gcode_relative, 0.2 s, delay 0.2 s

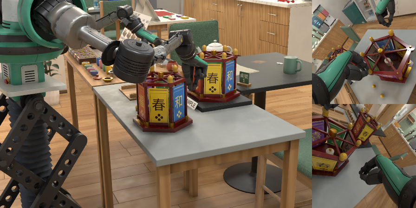R 496 -247 952, -1 0 -100, 91 42 0, 0, tips 15 42 124, 24 50 125, 6 50 125, -10 41 60, -22 41 55. L 506 21 996, 0 0 -100, -73 69 0, 0, tips 15 -40 125, 24 -52 126, 7 -52 126, -10 -40 66, -21 -39 60. Base. Camera -449 -1445 1398, 52 79 -32, 83 -56 -3

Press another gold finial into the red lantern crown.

T2 G91 G1 X0.0 Y-0.1 Z-2.8
T2 M100 (thumb) 0.5 -5.3 -2.0
T2 M100 (index) -1.0 3.3 -1.2
T2 M100 (middle) -0.1 3.5 -1.5
T2 M100 (ring) 0.0 0.0 -1.6
T2 M100 (little) 0.9 -0.5 -2.0
